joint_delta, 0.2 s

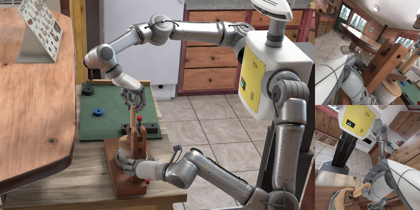R joints 101 19 -100 42 -27 98 64, 610 71 294, -4 1 -100, -90 44 4, 13, tips 16 36 133, 25 63 134, 7 67 135, -11 47 60. L joints 9 41 -13 119 66 -43 54, 598 192 136, 5 -90 -42, -100 -5 -1, 72, tips 11 -7 134, 25 -95 135, 6 -95 135, -12 -96 131. Torso joints 797. Base. Camera 812 1472 1163, -18 -84 -52, -98 18 5

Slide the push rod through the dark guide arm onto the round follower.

R495503504506499489495487t498518494i499494498m499488495r500500500 L500500500500500500500499t500500500i500500500m500500500r500499500 B500500500
